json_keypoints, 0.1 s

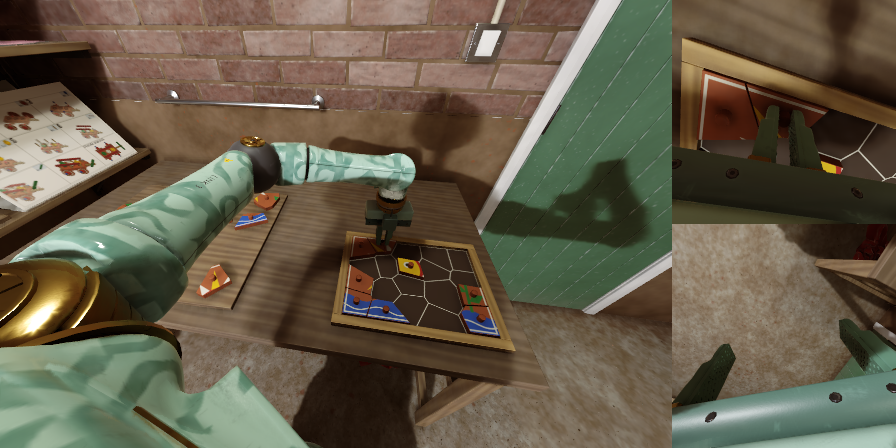R 402 -364 1000, 1 1 -100, 42 91 1, 110. L 599 208 836, 0 0 -100, 55 -83 0, 12. Base. Head 37 42. Camera 173 50 1286, 59 45 -67, 60 -80 0
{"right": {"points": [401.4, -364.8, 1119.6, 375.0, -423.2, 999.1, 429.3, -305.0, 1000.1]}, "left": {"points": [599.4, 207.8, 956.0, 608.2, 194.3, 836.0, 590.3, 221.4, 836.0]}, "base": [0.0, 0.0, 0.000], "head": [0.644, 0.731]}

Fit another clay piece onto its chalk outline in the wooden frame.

{"right": {"points": [401.2, -364.8, 1119.7, 374.9, -423.1, 999.1, 429.1, -304.9, 1000.2]}, "left": {"points": [598.4, 207.9, 955.4, 612.5, 186.6, 835.4, 584.1, 229.5, 835.5]}, "base": [0.0, 0.1, 0.000]}
